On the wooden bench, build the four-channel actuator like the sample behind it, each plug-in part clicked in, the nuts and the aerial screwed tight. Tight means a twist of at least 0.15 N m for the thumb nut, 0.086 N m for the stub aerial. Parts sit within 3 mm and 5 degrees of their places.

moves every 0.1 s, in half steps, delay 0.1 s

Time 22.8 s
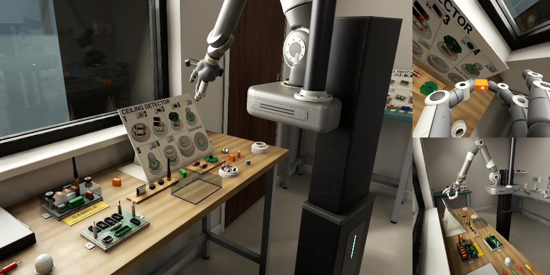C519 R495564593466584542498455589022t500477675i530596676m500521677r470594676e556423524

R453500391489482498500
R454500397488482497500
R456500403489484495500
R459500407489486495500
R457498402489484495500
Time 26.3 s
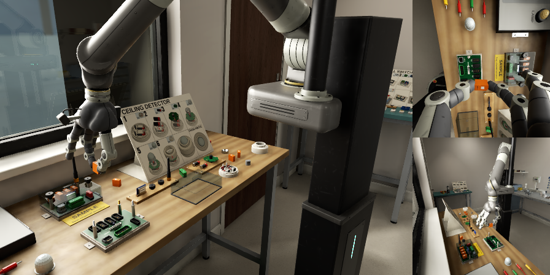C519 R432583444489599500426491567022t500477675i530596676m500521677r470594676e516451448

R491606484504492486500
R491632484505492489500
R493626488502492494500
R502600497
R502570501499498502500
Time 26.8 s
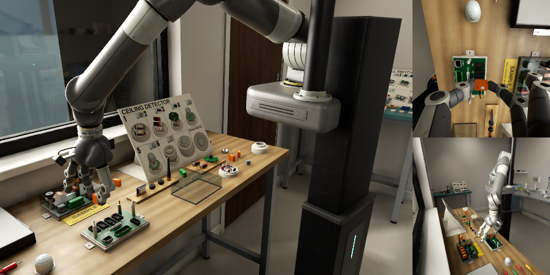C519 R430608441497600503422496562022t500477675i530596676m500521677r470594676e504472444

R500542500
R501522498
R502508501
R502504501
hold
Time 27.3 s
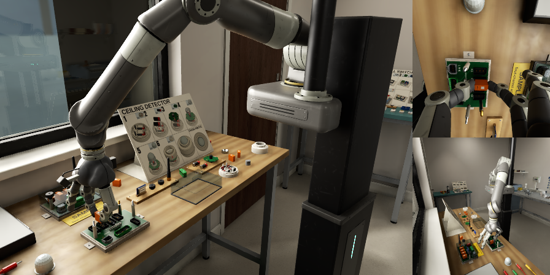C519 R430620441497600503421496562022t500477675i530596676m500521677r470594676e501479444

hold
R500498500
hold
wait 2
R502498501
hold
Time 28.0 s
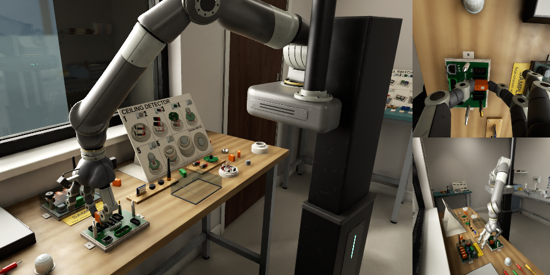C519 R430620441497600503421496562022t500477675i530596676m500521677r470594676e501480444

hold
hold
R506502502
R511504502
R508504503498502499500
hold
